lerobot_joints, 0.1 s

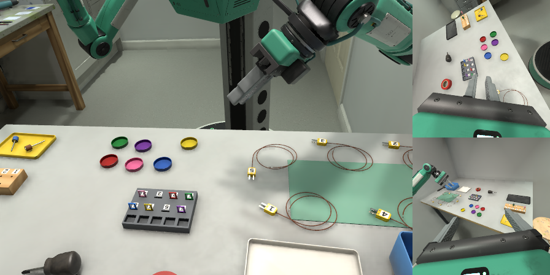R joints 41 14 -13 125 -112 89 -9, 533 -46 308, 35 86 -37, 93 -37 2, 110. L joints -15 64 37 110 100 -81 104, 484 511 183, 50 -50 -71, -87 -23 -45, 20. Torso joints 573. Camera 842 835 459, -52 -61 -60, -72 69 -8
{"right_j1.pos": 41.2, "right_j2.pos": 13.8, "right_j3.pos": -12.8, "right_j4.pos": 125.1, "right_j5.pos": -111.8, "right_j6.pos": 88.6, "right_j7.pos": -8.6, "right_grip.pos": 100, "left_j1.pos": -14.5, "left_j2.pos": 64.1, "left_j3.pos": 37.3, "left_j4.pos": 109.8, "left_j5.pos": 99.6, "left_j6.pos": -81.2, "left_j7.pos": 103.8, "left_grip.pos": 18, "t1.pos": 573.3}

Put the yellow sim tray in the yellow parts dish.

{"right_j1.pos": 41.2, "right_j2.pos": 13.8, "right_j3.pos": -12.7, "right_j4.pos": 125.1, "right_j5.pos": -111.8, "right_j6.pos": 88.6, "right_j7.pos": -8.6, "right_grip.pos": 100, "left_j1.pos": -10.8, "left_j2.pos": 71.4, "left_j3.pos": 27.8, "left_j4.pos": 109.2, "left_j5.pos": 98.2, "left_j6.pos": -77.6, "left_j7.pos": 100.1, "left_grip.pos": 18, "t1.pos": 573.3}
